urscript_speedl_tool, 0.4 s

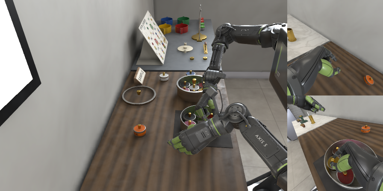R 245 723 866, 29 69 -67, -92 1 -40, 7, tips 16 30 124, 16 58 126, 6 45 62, -10 43 56, -22 42 51. L 59 592 633, -54 64 54, 71 1 70, 13, tips 15 -27 124, 15 -66 125, 7 -44 74, -10 -40 66, -21 -39 60. Base. Camera 778, -4 54 84, 100 7 0

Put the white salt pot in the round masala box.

speedl(in_tool([0.044, -0.007, -0.099, -0.02, 0.00, 0.02]), a=5) # right
rq_move(234) # right
set_thumb([-0.001, 0.007, 0.000]) # right
set_index([-0.003, 0.005, 0.000]) # right
set_middle([0.000, -0.003, 0.021]) # right
set_ring([0.000, -0.011, 0.014]) # right
set_little([0.001, -0.008, 0.010]) # right
speedl(in_tool([0.000, 0.000, 0.000, 0.00, 0.00, 0.00]), a=5) # left
rq_move(219) # left
set_thumb([0.000, 0.000, 0.000]) # left
set_index([0.000, 0.000, 0.000]) # left
set_middle([0.000, 0.000, 0.000]) # left
set_ring([0.000, 0.000, 0.000]) # left
set_little([0.000, 0.000, 0.000]) # left
set_base([0.000, 0.000, 0.000])
